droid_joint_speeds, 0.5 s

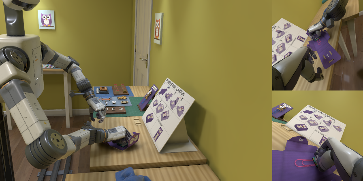R joints 35 39 -84 104 -43 -49 108, 533 -55 12, 56 30 -78, 78 14 61, 0, tips 21 44 80, 17 50 125, 6 44 74, -10 40 66, -23 39 59. L joints 48 58 -85 130 28 -45 38, 389 109 44, 5 -6 -100, -67 73 -8, 20, tips 17 -23 107, 17 -71 107, 6 -44 74, -10 -40 66, -22 -39 60. Torso joints 723. Base. Camera 388 -1114 593, 17 94 -28, 99 -16 3

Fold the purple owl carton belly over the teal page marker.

[0.09, 0.05, 0.00, 0.17, 0.18, -0.08, -0.14, 1.00, 0.000, 0.000, 0.000, 0.002, -0.004, -0.002, 0.000, 0.000, 0.000, 0.000, 0.000, 0.000, 0.000, 0.000, 0.000, -0.11, -0.04, -0.02, -0.09, -0.14, 0.08, 0.03, 0.79, 0.000, 0.000, 0.000, 0.000, 0.000, 0.000, 0.000, 0.000, 0.000, 0.000, 0.000, 0.000, 0.000, 0.000, 0.000, 0.002, 0.000, 0.000, 0.000]
